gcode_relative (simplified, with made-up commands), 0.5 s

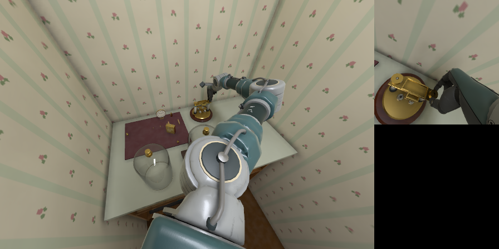R 140 -826 141, -1 2 -100, 43 -90 -3, 9, tips 15 29 124, 15 62 125, 7 45 63, -10 42 56, -22 42 51. Base. Head -73 49. Camera 72 -82 698, 20 -63 -75, -95 -30 0

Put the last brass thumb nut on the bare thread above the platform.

G91 G1 X0.8 Y0.6 Z-0.5 A0.0 B0.0 C0.0 S16.4
M100 (thumb) -6.1 -21.0 5.2
M100 (index) 2.4 19.2 5.1
M100 (middle) 0.0 0.4 3.1
M100 (ring) 0.2 -0.6 2.8
M100 (little) 0.0 -1.1 2.5
